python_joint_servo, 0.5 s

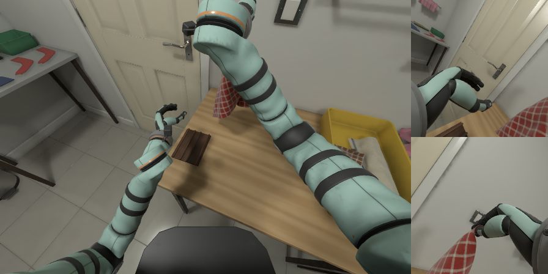R joints 74 12 -26 101 23 -139 110, 598 -92 402, 69 -18 -70, 55 -51 67, 0, tips 12 39 104, 18 43 106, 3 39 106. L joints 14 7 -24 127 -12 -63 131, 512 89 199, 75 -64 -15, -65 -76 -3, 32, tips 13 -17 104, 18 -61 105, 3 -62 105. Torso joints 235. Base. Head 0 46. Camera 143 0 551, 59 0 -81, 0 -100 0
right.servo_j([1.294, 0.214, -0.456, 1.769, 0.395, -2.420, 1.928])
right.gripper.move(0.000)
right.move_thumb(0.012, 0.039, 0.104)
right.move_index(0.018, 0.043, 0.106)
right.move_middle(0.003, 0.039, 0.106)
left.servo_j([0.249, 0.127, -0.421, 2.224, -0.211, -1.106, 2.290])
left.gripper.move(0.032)
left.move_thumb(0.013, -0.017, 0.104)
left.move_index(0.018, -0.061, 0.105)
left.move_middle(0.003, -0.062, 0.105)
torso.move(0.235)
base.move(0.000, 0.000, 0.000)
head.move(-0.001, 0.799)

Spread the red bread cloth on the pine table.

right.servo_j([1.305, 0.207, -0.468, 1.761, 0.369, -2.431, 1.943])
right.move_thumb(0.017, 0.071, 0.085)
right.move_index(0.015, 0.018, 0.092)
right.move_middle(0.005, 0.026, 0.097)
left.servo_j([0.230, 0.092, -0.468, 2.206, -0.381, -1.101, 2.432])
